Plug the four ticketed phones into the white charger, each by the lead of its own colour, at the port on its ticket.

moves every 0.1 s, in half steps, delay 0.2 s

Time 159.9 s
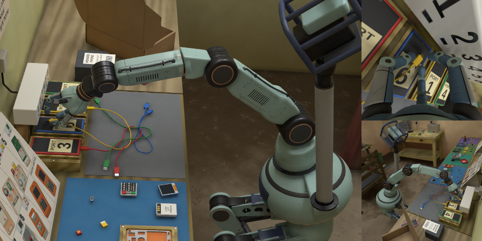C538 R425793618436575514482467593030t500477647i520512647m480511647e550739625

Rt500506500i495497500m505497500
R500504500t500504500i495497500m502498500
R500504500t500500499i495497499m500499499
R500504500i495497500
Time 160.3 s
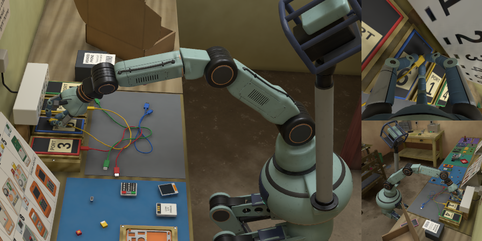C538 R425794618436575514482467593018t500484648i514508647m485510648e550739626

R500504500i495497500
Ri496498500
Ri495497499
Ri498499499m501498499
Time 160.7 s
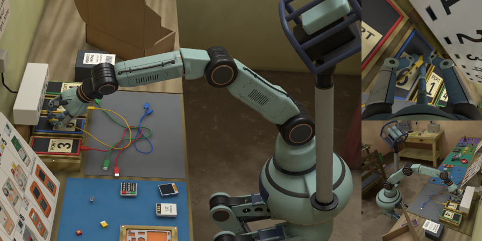C538 R425795618436575514482467593014t500484646i509505647m485510647e550739626

Rt500504499i495497497m505495498
Rt500506497i493496495m508494496
hold
R500500500m507494496
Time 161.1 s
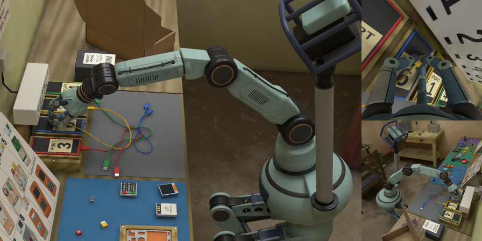C538 R425795618436575514482467593009t500484646i504502645m486510646e550739626

R500496500t500503499i501501501m504495498
R502488498500498500500
R504482496500496500500m504494498
R505476488500492500500t500503499i502501501m502495499
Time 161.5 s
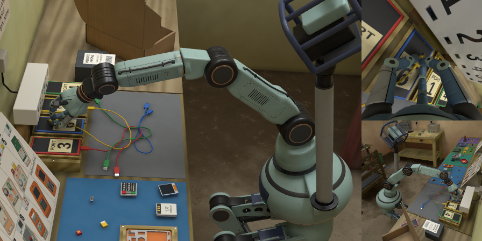C538 R425794618436575514482467593007t500484646i501501643m487510646e550739626

R504470478500486500500m501495499
R505466469500480500500
R507464465500478500500
R505464463500478500500
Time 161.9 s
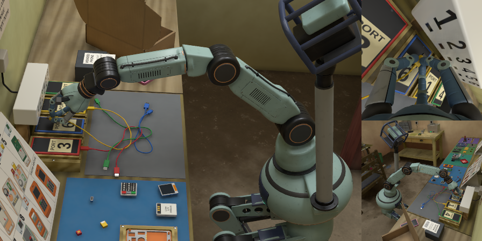C538 R426788614435575509475467591008t500484646i503502644m486509647e552737626

R503466466500478500500
R500472472500484498500
R494478478500492498500
R493488485500496500500
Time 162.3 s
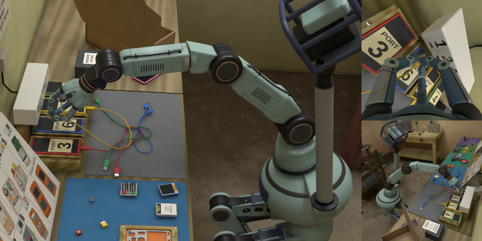C538 R427781606434575498460467586009t500484646i503502644m485509647e553736625

R493492491
hold
hold
hold
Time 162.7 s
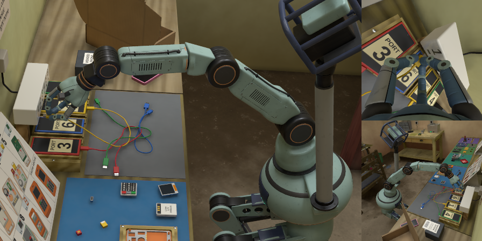C538 R426778603435576497458467585009t500484646i503502644m485509647e551738624

hold
R498498500
R496498500
R494498501
R492498501
R492498501
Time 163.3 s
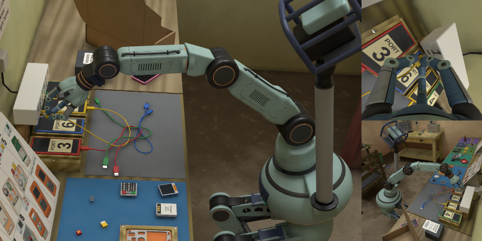C538 R425778603435576497458467585009t500484646i503502644m485509647e551739624

R492500501
R492500501m503497498
R492498501
R492500501
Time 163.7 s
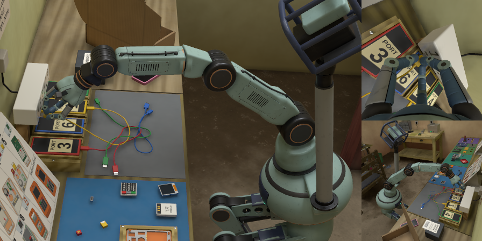C538 R424778603435576497458467585009t500484646i503502644m485509647e549742623

R492502499
R492500499
R492500499
R492502501t500504498i498499499m505496497
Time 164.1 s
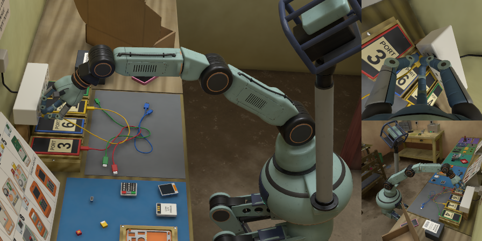C538 R422778603435576497458467585009t500484646i503502644m485509646e547745623

R492500501t500503499i499500500m504497498
Rt500504499i499499500m505497498
R498500500t500505498i499499499m506497498
R500502500i498499498m507496497
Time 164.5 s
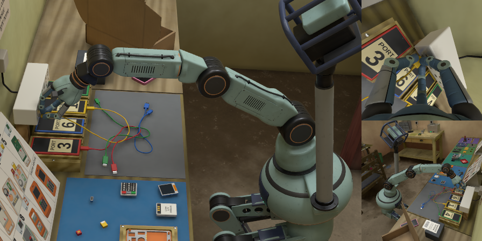C538 R421777603435576497458467585008t500484646i502502644m485509646e545748622

Ri498499499
Rt500505498
hold
hold
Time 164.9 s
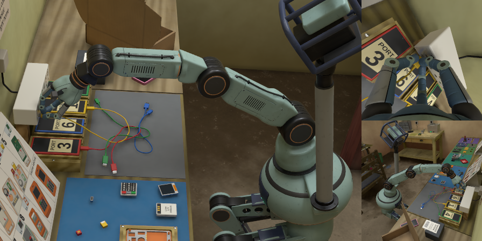C538 R421777603435576497458467585006t500485646i501501643m486509646e545747623

hold
R498502500t500506498i499499499m507495497
R498504500
hold
R496504500
R494506501
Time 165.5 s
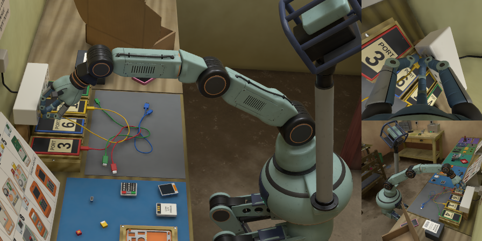C538 R421778603435576497458467585005t500485646i500500642m486510646e545747623

hold
R494504501
hold
hold
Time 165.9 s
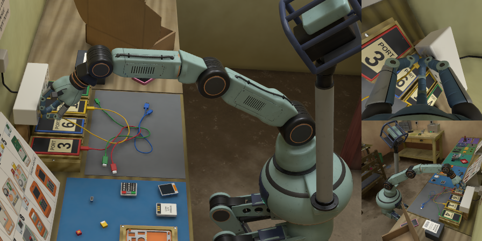C538 R421778603435576497458467585006t500485646i500500642m486509646e545748622

hold
R494504501t500507496i497499498m510494495
R492504501t500508496i497498498
R490504501
hold
R492506501
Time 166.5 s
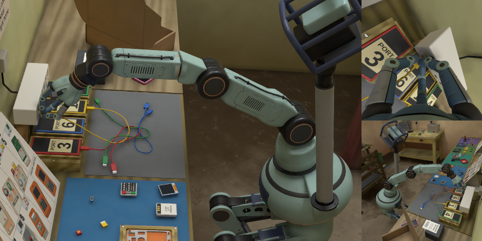C538 R420778603435576497458467585006t500485646i499500642m486509646e544749622

hold
hold
R492506501500500502500t500509496i497498498m512493494
R492506501498500504500t500511495i495497497m514492493
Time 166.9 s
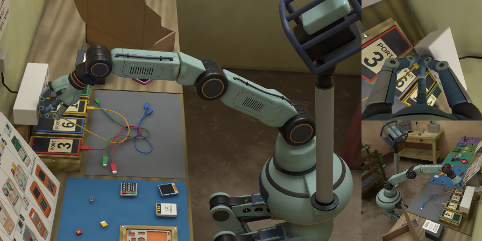C538 R420778603435576497458467585006t500485646i499499642m486509646e543750622

R490506501499500508500
R490506501499500510500
R490506499501500510500i495497497m513491493
R494502499501500510500t500507497i498498498m509492494
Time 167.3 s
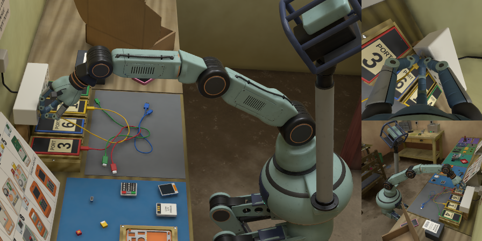C538 R419778603433574496459467585005t500486645i497499641m488509645e545747623

R494502499499500510500t500508496i497498497m510491493
Rt500509496i497498498m511491494
Ri497498498m511492494
hold
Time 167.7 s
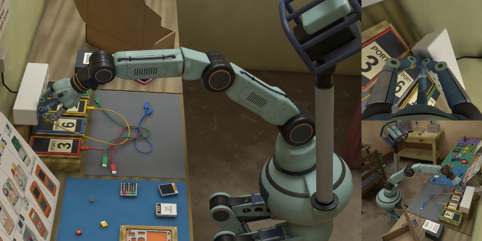C538 R418778603427569496461464585004t500488645i495498640m490507644e548742624

hold
R496502498500500500500i496498497
hold
Rt500505498i501501501m506495497
R498502500t500501500i506503504m501498500
Ri506504504m500498500
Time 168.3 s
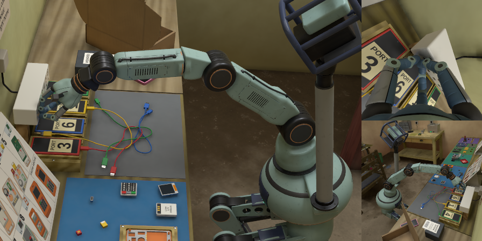C538 R418778603427568497462464585004t500488645i495498640m490507645e549742624

Ri506503504
Rt500502499
hold
Ri505503503
Rm502497499
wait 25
R504502500
R512504501
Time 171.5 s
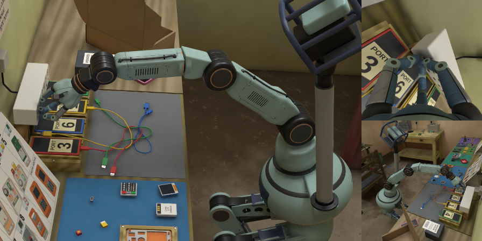C538 R418779603427568496462463585005t500487646i496498641m489508646e549741624

R522508502t500499499i509505504m499499499
R530510501t500494500i516509505m495502500
R530516499500500496500t500491501i520511504m492504501
R526524498501500494500t500492501m492504501
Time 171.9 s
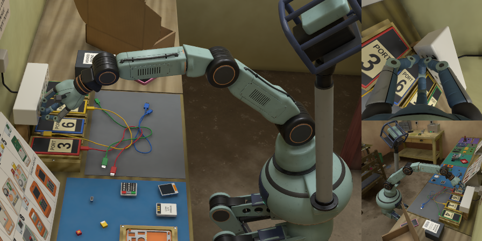C538 R421780603427568496462464585002t500486646i500500643m488507646e552737624

R518530496501500492500
R512530495499500492500
R508526497499500492500i502501500
R504518498
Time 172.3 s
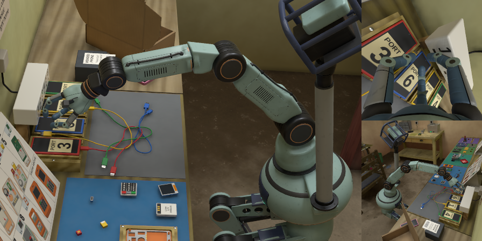C538 R427784603429571497460464585028t500477647i519511647m481511646e555733625

R502508500
hold
hold
hold
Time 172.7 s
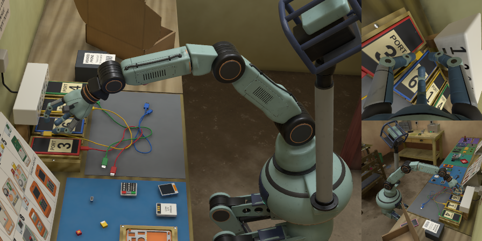C538 R428789602432573496459466585031t500477647i520512647m480511646e555734625

R510502499t500505500i496498500m504498500
R522502498500502500500
R538502499i496498500m504498500
R552502500500504502500t500502499i496498499m503498499
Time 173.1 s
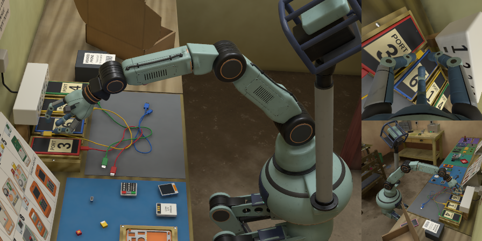C538 R429789602432573497459466585027t500479647i519511647m481511647e555733625

R562502501t500506497i492495496m508495496
R566504500500504502500t500502499i497498499m502499499
R564506501500504502500t500504499i495497498m505497498
R560508499502504502500t500506498i492496496m508496496
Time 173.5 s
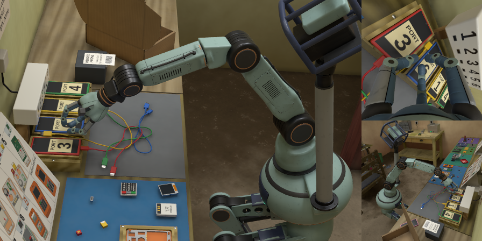C538 R441789602431572498462465586013t500485645i512507645m487507644e564724626

R550512500502504500500t500497502i504502502m497502502
R540518499500504500500
R528524500
R518526498500502498500
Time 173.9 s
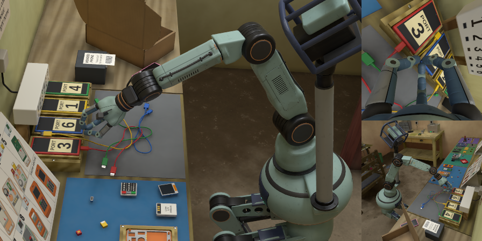C538 R454792602429571501465464587010t500486645i510506644m489506644e574717628

R512522499
R508514499
R504504500
hold
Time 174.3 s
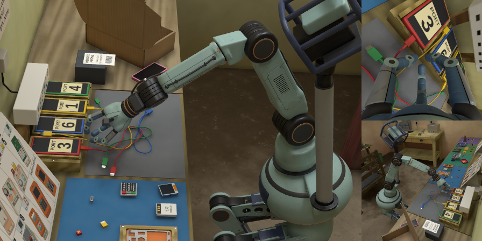C538 R458796602430571502466465587019t500482647i515508646m485508646e576716628

hold
R500504500500502500500
R500510498
R500516498500502500500
R500520498
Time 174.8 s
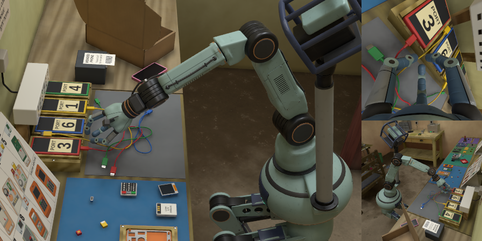C538 R458797602430571502466465587019t500482647i515509646m485509646e576716628

R502522496500504502500
R502522496
R500516498500502500500
R500510500t500506500i496498500m504498500
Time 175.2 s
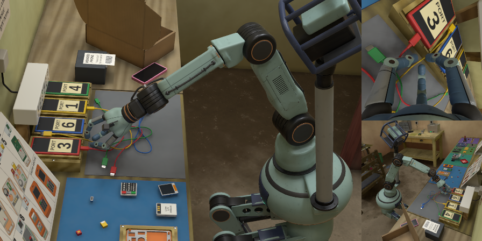C538 R458801602430571503468464588019t500482647i515509646m485509646e575717627

R500506500
R500504500t500506500i496498500m504498500
Rt500502499i498499499m501499499
Rt500505498i494497497m505497498
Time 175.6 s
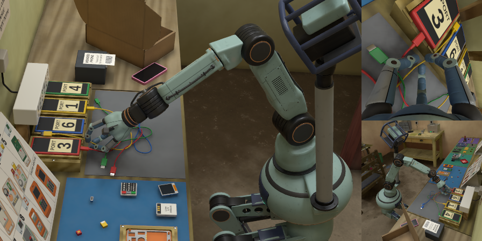C538 R458804601430571504469465588013t500487647i513507647m487507646e573718626

Rt500501500i497499500m502499500
Rt500503499i495497498m504498498
Rt500507497i491495495m509495495
Rt500510495i489494493m511493493
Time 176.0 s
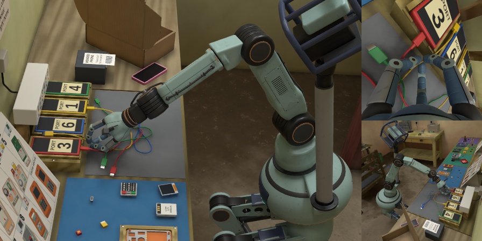C538 R458804601430571504469465588005t500491646i510506646m490506646e573718626

R500496500t500507497i492495495m509495495
R498492500t500505498i494497497m507496497
R496484500500502502500t500503498i495497497m505496497
R496476502t500502499i496498499m504497498
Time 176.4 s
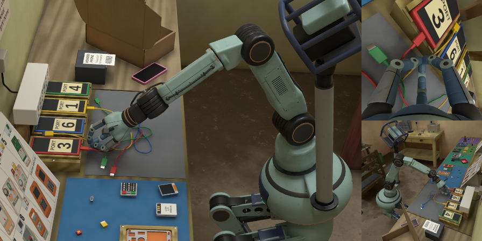C538 R458803601430571504469464588000t500494645i507504644m493505645e574718626

R496470502t500501499i498499499m503498498
R494470502500500502500t500501500i499500500m502499499
R490474501t500501500i500501500m501499500
R486480501t500501500i501501500m501499500
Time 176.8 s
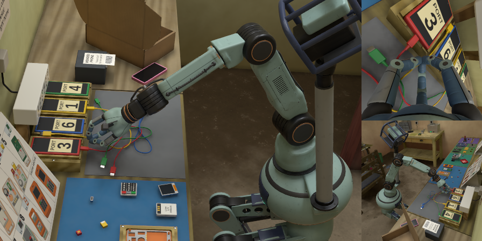C538 R457799602429570505470464588000t500493645i506503645m492505645e575717627

R478488504500500502500t500501500m501499500
R470496505t500501500i501500501
R468500505m500499500
R466500505500500502500
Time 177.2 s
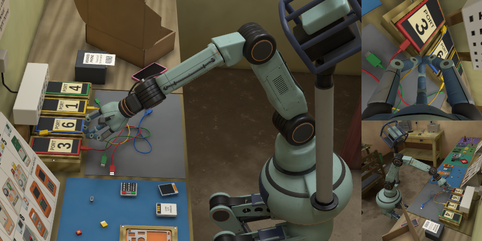C538 R454794602428569505471464588002t500492646i508505645m491505646e574717627

R466498505
R468502505
R470500505500498502500
R470500503
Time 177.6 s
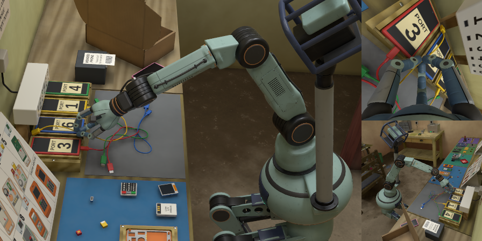C538 R447794603428569505471463588003t500492647i508505646m491506646e569721626

R470500503
R470502505
R470500505
R472500504
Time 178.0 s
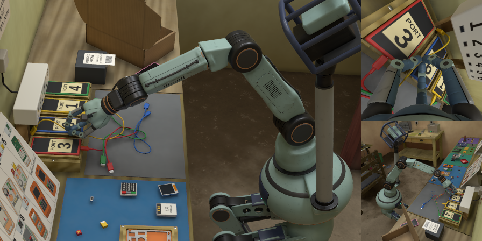C538 R440794604427568504470463588003t500492647i508505646m491506646e565724625

R478500504
R486500501
hold
R498500500
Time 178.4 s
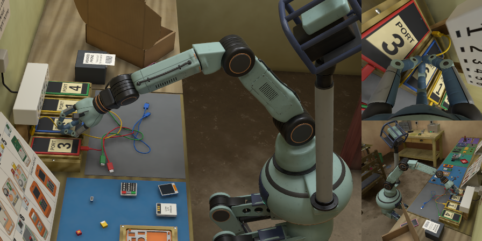C538 R434794605427568504471463588003t500491647i508505646m491505646e560728625

hold
hold
R502496504500502500500
R505490510500506500500
R509482517500508498500
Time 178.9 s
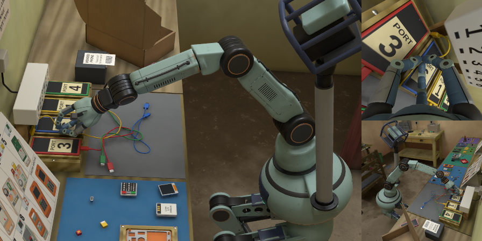C538 R433794605427568504471463588003t500491647i508505646m491505646e560729625

R516476521500510498500
R522474522500512498500
R526478520500512496500
R531482515498510494500
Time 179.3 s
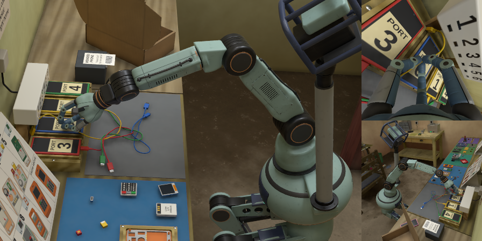C538 R436791608428569508475463590003t500491647i509505646m491506646e562727626

R537486511498506494500
R541490505500506496500
R542494502500506496500
R542500498499506494500
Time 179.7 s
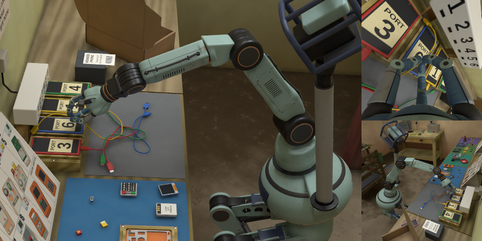C538 R443787612431571512481465592003t500491647i509504646m491506646e567722627

R540506495500506496500
R537514489500504496500
R537518487500504496500
R537520487500506498500
